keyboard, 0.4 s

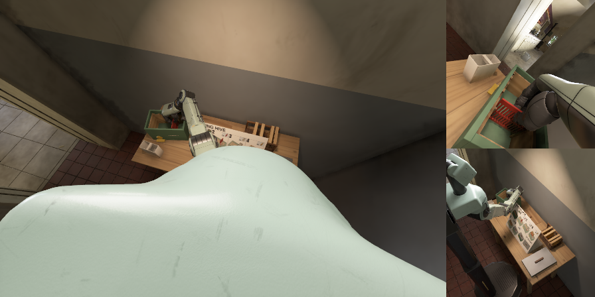R -333 831 569, -8 99 6, -99 -9 7, 0, tips 19 46 149, 31 65 150, 8 66 150, -14 51 69. Base. Camera 966, 0 91 40, 100 0 0

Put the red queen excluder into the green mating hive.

> f17
